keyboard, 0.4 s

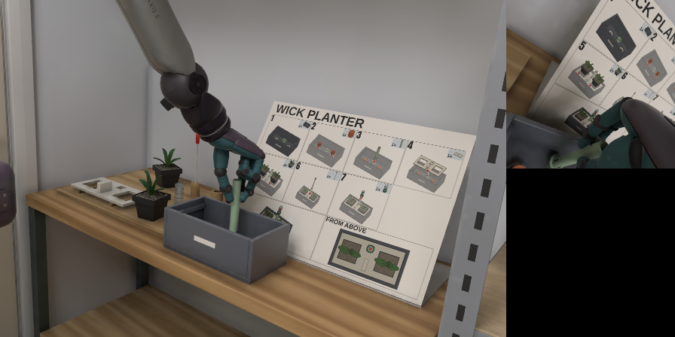R -10 295 892, 6 100 -3, 79 -3 61, 7, tips 15 33 124, 23 55 125, 7 56 126, -10 43 56, -22 41 51. Base. Camera 410, 2 26 96, 100 -7 0

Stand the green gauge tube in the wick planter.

> f2 w1 x7 thumb 1 2 0 index -1 -1 0
